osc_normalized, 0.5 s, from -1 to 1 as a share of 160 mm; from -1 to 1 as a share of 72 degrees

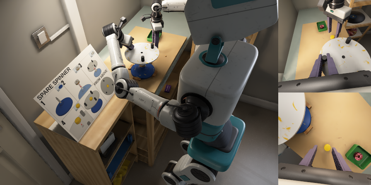R 530 -361 945, 2 3 -100, 67 -74 -1, 58. L 580 -161 1034, 8 -63 -77, -99 -13 0, 17. Base. Camera -69 655 1783, 40 -54 -74, -83 -55 -5

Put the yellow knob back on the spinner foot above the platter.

[0.013, -0.086, -0.090, -0.008, 0.014, 0.005, 0.14, 0.004, -0.004, -0.001, 0.000, 0.000, 0.000, 0.89, 0.000, 0.000, 0.000]
